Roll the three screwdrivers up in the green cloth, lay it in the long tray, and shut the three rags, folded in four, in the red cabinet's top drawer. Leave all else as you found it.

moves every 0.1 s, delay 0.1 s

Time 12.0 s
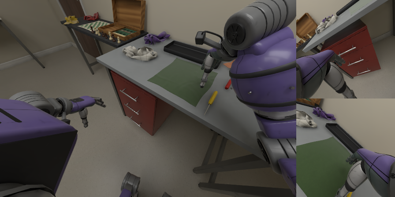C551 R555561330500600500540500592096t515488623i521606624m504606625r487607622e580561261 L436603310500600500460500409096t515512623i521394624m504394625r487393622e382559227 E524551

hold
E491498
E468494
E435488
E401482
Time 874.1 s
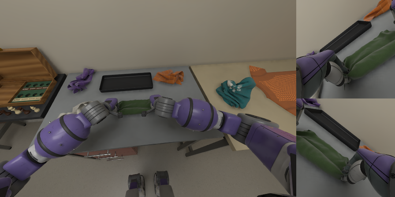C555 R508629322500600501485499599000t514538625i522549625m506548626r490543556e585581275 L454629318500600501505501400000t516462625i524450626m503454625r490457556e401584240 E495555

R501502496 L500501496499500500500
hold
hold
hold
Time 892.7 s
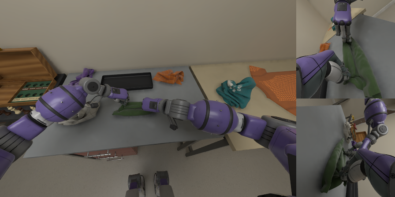C555 R500619323495579561401489505000t516540625i526547625m508549627r490543555e597574270 L463626330500599511403502474000t514455624i522452625m506451626r490457556e400572260 E495555

hold
L500497497504500500500
L500494494509500501500e489495489
L500493491513500502500
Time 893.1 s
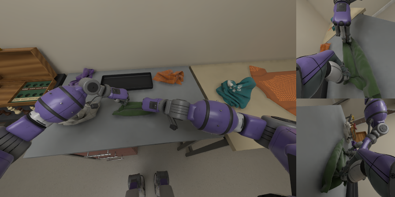C555 R500620323495579561401489505000t516540625i526547625m508549627r490543555e597574269 L463625330499599514403503474000t514455624i522452625m506451626r490457556e399572260 E495555

L500492490515500502500
L500493488516500501500
R500500500501500500500 L500494488516500501500
R500500499502500500500 L501496487516500501500
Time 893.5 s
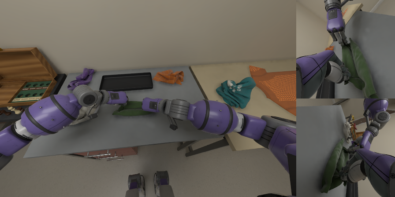C555 R500620323495579561401489505000t516540625i526547625m508549627r490543555e597574270 L463622326497593536403506475000t514455624i522452625m506451626r490457556e393571252 E495555

R500501499503500500500 L501497487516500501500
R500501498504500500500 L501498487516500501500
R500501497505500501500 L501499486516500501500
R501501496507500501500 L502501486516500501500
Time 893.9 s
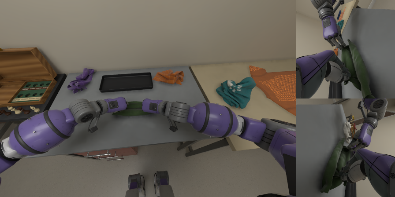C555 R500620323495576565401489505000t516540625i526547625m508549627r490543555e597576268 L464620322495583556403510477000t514455624i522452625m506451626r490457556e390572241 E495555

R501503493509500501500 L502503485517500502500
R501505489512500501500 L502504484517500502500
R501505485513500501500 L501505484516500502500
R501505485511500501500 L501505487513500501500
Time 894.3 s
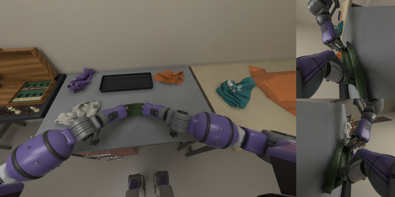C555 R501621319493565575401487503000t516540625i526547625m508549626r490543555e597580260 L464621316494567574403513480000t514454624i523451625m506452626r490457556e391577227 E495555

R501504489509500501500 L501505491510500501500
R501503494 L500503495
Lt501500500i501500500m500499499r500500501
Lr500502504
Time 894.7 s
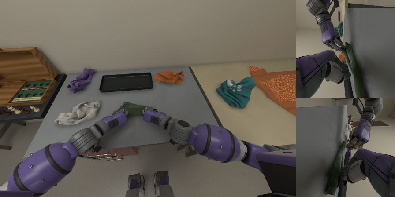C555 R501622316493557582401485501000t516540625i526547625m508549626r490543555e597585250 L464622313493557582403515482000t514454624i523451625m506452626r490457556e395581217 E495555

L500501500t501497499i500502499m500501498r500502506
Lt501489496i498506497m500506496r500501502
Lt501491497i498505498m500505497r500499497
Lt501497498i499502499m499502498r500499497
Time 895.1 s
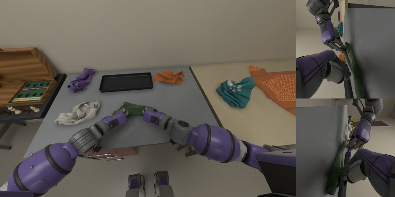C555 R501622316493557582401486501000t516540625i526547625m508549626r490543555e597585250 L464622313493558582403514482000t515455624i524450625m506450626r490458560e395581216 E495555

Lt501500499i500501500m499500499
Lr500501502
Lt501498499m500501500
Lt501498499r500501502
hold
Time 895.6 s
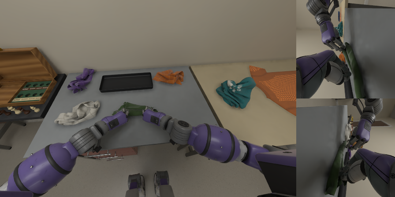C555 R501622316493557582401486501000t516540625i526547625m508549626r490543555e597585250 L464622313493558581403514482000t515456623i524449626m505449625r490459559e395581216 E495555

Lr500500501
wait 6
L499497502497498498500t501499500i500500499m500500499
L499494504493497496500t501507501i502493501m500493501r500500502
L498491507490495495500t500518501i502484501m500484501r500501504
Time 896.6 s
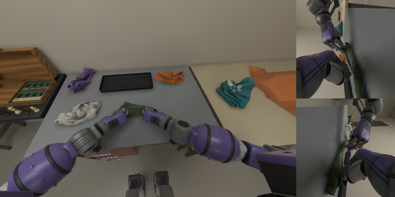C555 R501622316493557582401486501000t516540625i526547625m508549626r490543555e597585250 L464621313493559580403515480000t515456623i524449626m505449625r490459560e395580217 E495555

L498489508487494494500t501521500i501481501m500481501r500501505
L498489508486494493500t500517500i500485500m500485500
L498490508486494493500i498492499
L499492509486493493500
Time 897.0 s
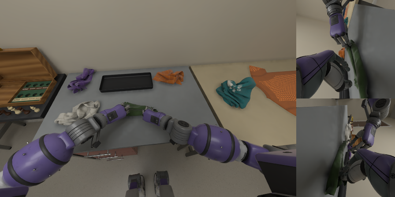C555 R501622316493557582401486501000t516540625i526547625m508549626r490543555e597585250 L463618315493573568407519470030t516476624i526430626m505430626r490460565e392578224 E495555

L499493509486493493500
L500496509487493493500m501500499
L500498509488491494500t499499501m501501499
L500498509488489495500
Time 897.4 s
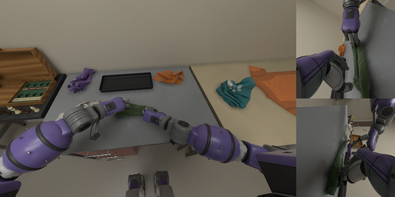C555 R501622316493557582401486502000t516540625i526547625m508549626r490543555e597585250 L463616318495585552412521457037t516480624i524427626m506427626r490460566e392577231 E495555

L501498510489489495500
L502499510489489496500
L503500510489488496500
L504500510489488496500
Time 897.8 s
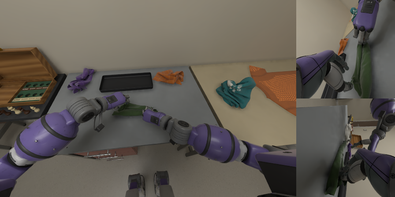C555 R501622316493557582401486502000t516540625i526547625m508549626r490543555e597585250 L464615322494593535422518440036t515479625i524427626m506428625r490460566e397581237 E495555

L504500510489488496500
L505500510489488496500
L505501510489488496500
L506501510489488496500
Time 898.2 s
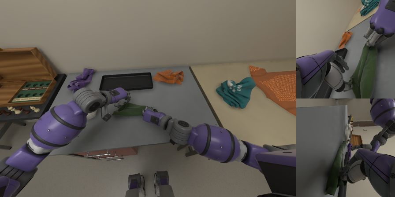C555 R501622316493557582401486502000t516540625i526547625m508549626r490543555e597585250 L465616325495598518435511425036t515479625i524427626m506428625r490460566e404586244 E495555

L506501510490489496500
L506501509492491497500
L504501506494493498500
L502500503497496499500
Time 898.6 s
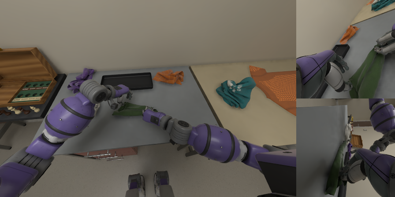C555 R501622316493557582401486502000t516540625i526547625m508549626r490543555e597585250 L468616329499600503448502414036t515479625i524427626m506428625r490460566e411588250 E495555

hold
L500500500500500500500
hold
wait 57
L503505503498500501500
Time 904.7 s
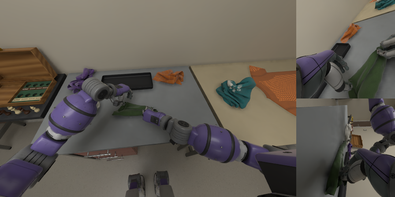C555 R501622316493557582401486501000t516540625i526547625m508549626r490543555e597585250 L468616329500600500451500413036t515479625i524427626m506428625r490460566e412588252 E495555

L507511505495500503500
L510515507493500504500
L509517507492500504500
L506517504494500503500
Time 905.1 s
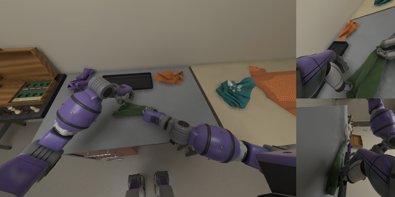C555 R501622316493557582401486502000t516540625i526547625m508549626r490543555e597585250 L471620331497600494452493413036t515479625i524427626m506428625r490460566e416589256 E495555

L503516502497500502500
L500514500499500501500
L500513500
L500510500
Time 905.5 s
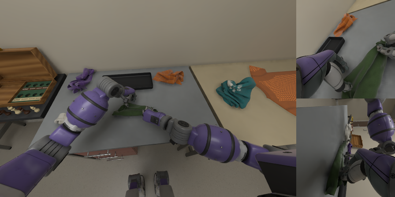C555 R501622316493557582401486501000t516540625i526547625m508549626r490543555e597585250 L472627332493599488452486413036t515479625i524427626m506428625r490460566e420589258 E495555

L500507500
hold
hold
Li499500500
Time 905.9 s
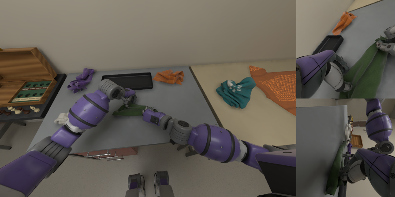C555 R501622316493557582401486501000t516540625i526547625m508549626r490543555e597585250 L472630332494599488452486413036t515479625i524427625m506428625r490460566e420590258 E495555

hold
Lt500496500i500503500m500503500
L499501499t500493500i500505500m500505500
L499501498i500505500m500505500
L499501497t500494500i500505500m500505500
L499501497t500494499i500505500m500505500
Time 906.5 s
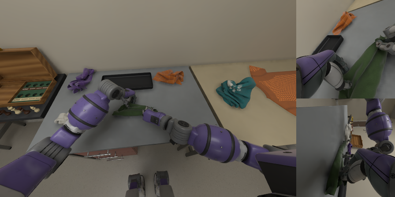C555 R501622316493557582401486501000t516540625i526547625m508549626r490543555e597585250 L472630332494599488452486413026t515473625i524432625m506432625r490460566e420590257 E495555

L499502498t500495499i500505500m500505500
L499502498t500495500i500505500m500505500
L499502498i500505500m500505500
L498502497t500497500i500505500m500505500
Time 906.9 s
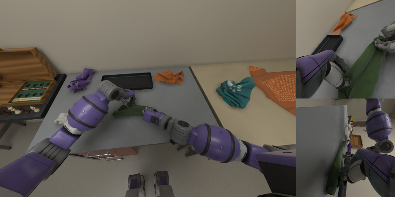C555 R501622316493557582401486501000t516540625i526547625m508549626r490543555e597585250 L472630331494599488452487413014t515467624i524438625m506438625r490460566e419590256 E495555

L498502497t500495500i500505500m500505500
L498502497t500495500i500505500m500505500
L498502497t500495500i500505500m500505500
Lt500495500i500505500m500505500
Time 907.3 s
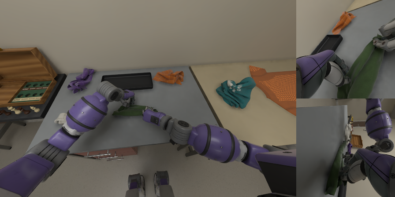C555 R501622316493557582401486501000t516540625i526547625m508549626r490543555e597585250 L471631330494599488452487413002t515462625i524444625m506445625r490460566e418590255 E495555

L499502498t500494500i500505500m500506500
L499502499t500493499i500506499m500507499
Lt500493498i499504499m499504498
Lt501480493i497510497m499510495r500500498
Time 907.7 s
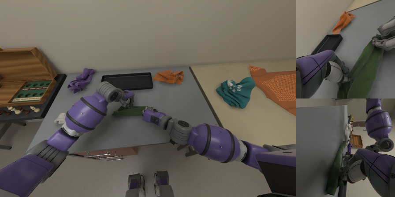C555 R501622316493557582401485501000t516540625i526547625m508549626r490543555e597585250 L471631329494599488452487413000t515461626i524448626m507448627r490460566e418590255 E495555

L499503499t503470487i495514494m498515492r500500497
Lt503467485i495516493m498516491r500500497
Lr500500497
Lr500500497
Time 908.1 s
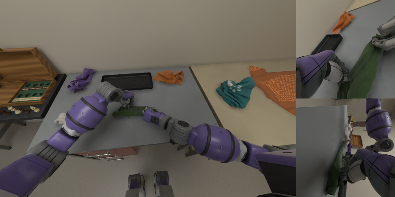C555 R501622316493557582401485501000t516540625i526547625m508549627r490543555e597585250 L471631329494599488452487413000t515459625i525450626m506449626r490460563e418590255 E495555

Li493514494r500500497
Lt504468485i493513494r500499497
Lr500499497
hold
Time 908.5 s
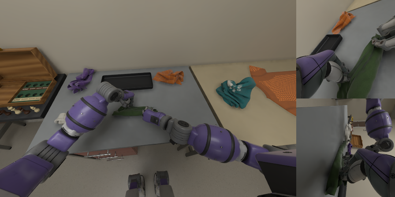C555 R501622316493557582401485501000t516540625i526547625m508550627r490543555e597585250 L471631329494599488452487413000t513459625i523450625m506449626r490459559e418590255 E495555

Li498515493r500499498
L498501500
L498498499501500500500r500499499
L498494499502500499500i495513494r500499499
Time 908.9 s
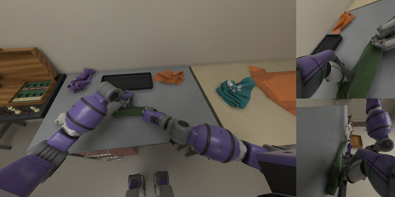C555 R501622316493557582401485501000t516540625i526547625m508550627r490543555e597585250 L471631329494599488452487413000t513459625i525452625m506449626r490458556e418590255 E495555

L498489498503500498500
L498487496505500498500
L497486494508500498500i494510495
L498487492511500498500
